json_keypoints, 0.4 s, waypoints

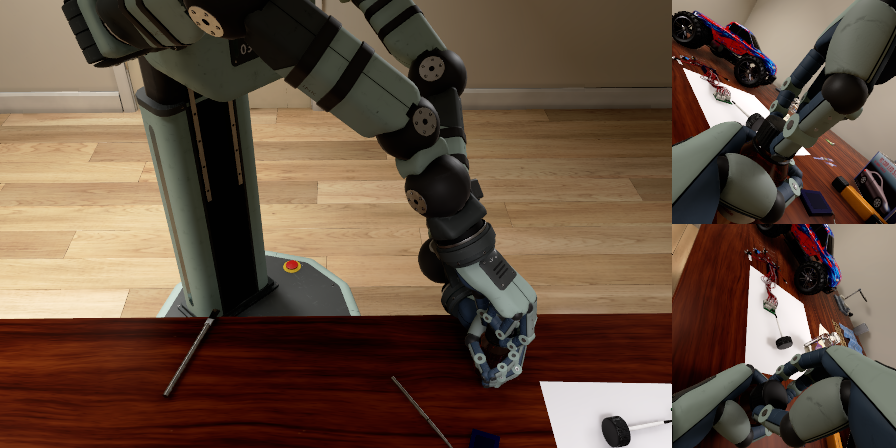R 644 -94 83, 1 0 -100, 100 9 1, 20, tips 19 23 104, 23 58 106, 2 53 104, -8 35 47. L 665 -125 42, 43 -90 -10, -90 -43 0, 0, tips 13 -32 100, 17 -39 101, 4 -34 99, -9 -35 98. Camera 844 -570 659, -54 54 -65, 71 70 -1
{"right": {"points": [642.8, -93.7, 203.3, 623.8, -95.7, 83.2, 663.9, -91.9, 83.5], "thumb": [18.6, 22.5, 103.6], "index": [22.6, 57.8, 105.5], "middle": [2.2, 53.0, 103.9], "ring": [-8.2, 35.4, 47.3]}, "left": {"points": [613.4, -17.6, 53.5, 655.9, -129.7, 41.7, 674.0, -121.0, 41.7], "thumb": [12.7, -32.5, 99.6], "index": [17.2, -38.5, 101.3], "middle": [3.9, -34.5, 98.6], "ring": [-9.0, -34.6, 97.7]}}

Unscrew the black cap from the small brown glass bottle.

{"right": {"points": [643.0, -93.1, 203.8, 631.7, -94.3, 83.7, 657.2, -90.7, 84.0], "thumb": [19.4, 65.7, 76.1], "index": [16.5, 27.6, 91.5], "middle": [4.1, 33.7, 92.7], "ring": [-9.1, 36.2, 46.5]}, "left": {"points": [613.0, -18.3, 55.2, 654.9, -130.4, 41.5, 673.0, -121.9, 41.7], "thumb": [15.9, -56.9, 87.7], "index": [15.2, -16.3, 86.0], "middle": [4.5, -33.2, 97.7], "ring": [-9.0, -33.7, 97.9]}}
